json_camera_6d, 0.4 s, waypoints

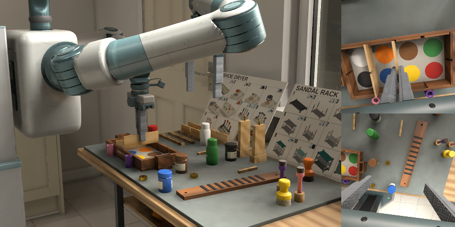R 98 -69 1375, 1 98 22, 52 18 -84, 128. L -109 89 1705, 1 98 21, 52 18 -84, 4. Base. Camera 541, -1 -98 -22
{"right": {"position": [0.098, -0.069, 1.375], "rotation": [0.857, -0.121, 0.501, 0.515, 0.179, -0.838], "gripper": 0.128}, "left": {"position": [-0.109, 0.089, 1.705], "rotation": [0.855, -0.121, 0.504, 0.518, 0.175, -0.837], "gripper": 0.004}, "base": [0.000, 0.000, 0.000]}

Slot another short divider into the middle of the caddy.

{"right": {"position": [0.098, -0.069, 1.375], "rotation": [0.857, -0.122, 0.501, 0.515, 0.178, -0.838], "gripper": 0.128}, "left": {"position": [-0.109, 0.100, 1.707], "rotation": [0.854, -0.123, 0.506, 0.520, 0.181, -0.835], "gripper": 0.000}, "base": [0.000, 0.000, 0.000]}
